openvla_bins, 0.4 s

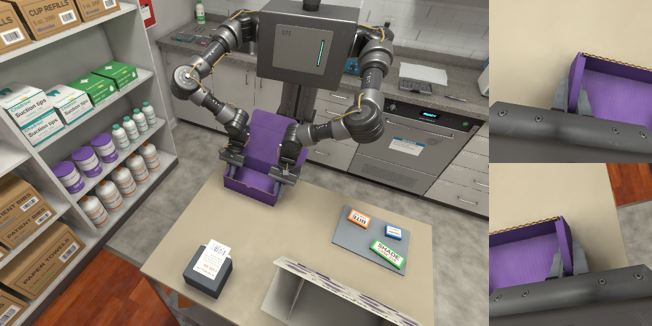R -68 62 1141, -22 91 35, -89 -33 30, 9. L 134 135 1073, -22 91 34, -89 -33 30, 9. Base. Camera 895, 1 -69 -72

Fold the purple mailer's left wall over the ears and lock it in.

129 127 127 132 129 126 0 128 126 127 132 128 127 0 128 128 128
